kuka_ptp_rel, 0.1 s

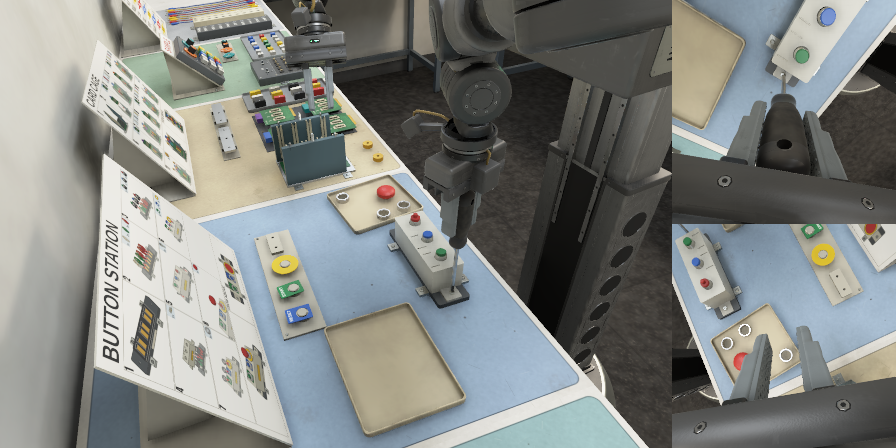R joints 91 59 -97 133 -51 -5 91, 432 -206 237, 19 52 -83, 94 -34 0, 24. L joints 100 17 -115 134 -67 -8 -54, 361 141 167, 0 0 -100, -97 -23 0, 33. Torso joints 859. Base. Camera 717 589 617, -27 -73 -62, -91 40 -8

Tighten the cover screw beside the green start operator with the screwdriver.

R: PTP_REL {A1 -0.07, A2 -0.04, A3 -0.02, A4 -0.02, A5 0.03, A6 -0.08, A7 -0.03}
L: PTP_REL {A1 -0.07, A2 0.04, A3 -0.07, A4 -0.12, A5 0.06, A6 -0.09, A7 12.07}
L: GRIP(0.4)
